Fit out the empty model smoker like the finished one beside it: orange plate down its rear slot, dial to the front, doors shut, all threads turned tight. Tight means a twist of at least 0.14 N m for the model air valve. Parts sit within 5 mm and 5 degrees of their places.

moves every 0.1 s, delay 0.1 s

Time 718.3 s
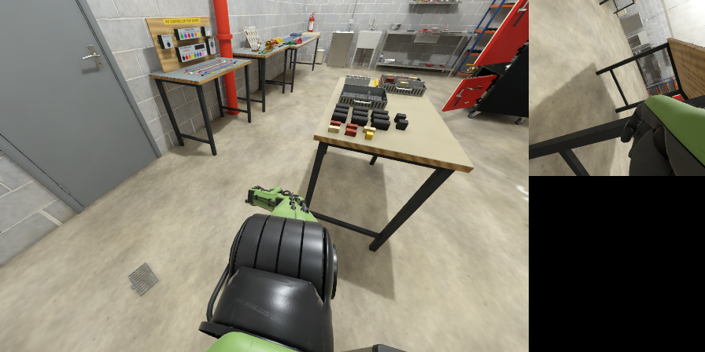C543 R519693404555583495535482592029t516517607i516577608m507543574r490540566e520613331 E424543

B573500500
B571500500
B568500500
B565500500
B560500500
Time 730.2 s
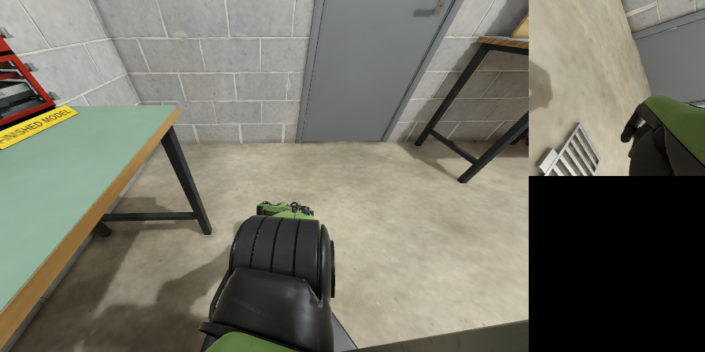C543 R529707389561579488524496597029t516517607i516577608m507543574r490540566e523618325 E424543

R500524500e501523500
R499522501e502523500
R499519501e504521501
R500515500e503517500
R500511500e502512500
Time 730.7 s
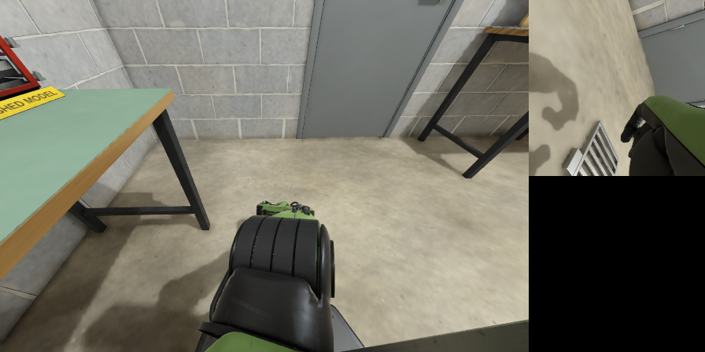C543 R529706389561578489523495597029t516517607i516577608m507543574r490540566e523618325 E424543

R500507500e501507500
hold
hold
hold
R500504499501500502500
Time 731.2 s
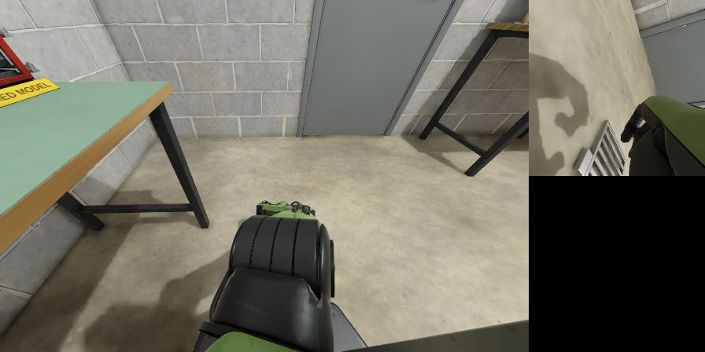C543 R529706389561578489523495597029t516517607i516577608m507543574r490540566e524618325 E424543

R500507498501500504500
R501509499502500505500
R502510500502499506500
R502511500502499506500
R501511499502499506500
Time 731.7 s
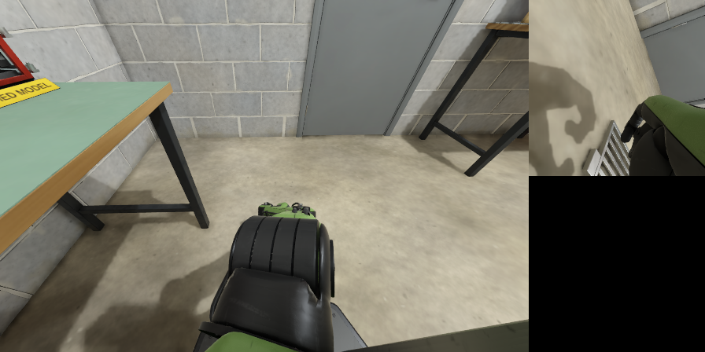C543 R529709389556583491523494597029t516517607i516577608m507543574r490540566e524618324 E424543

R501510500502500507500
R502510499502500507500
R501510499501500506500
R501510499501500506500
R501508500501500506500
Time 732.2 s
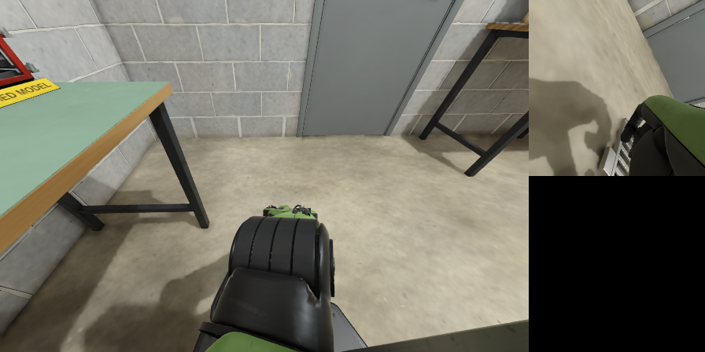C543 R529715389546588494524495597029t516517607i516577608m507543574r490540566e525619323 E424543

R501507499501499506500
R500504499501500504500
hold
hold
hold
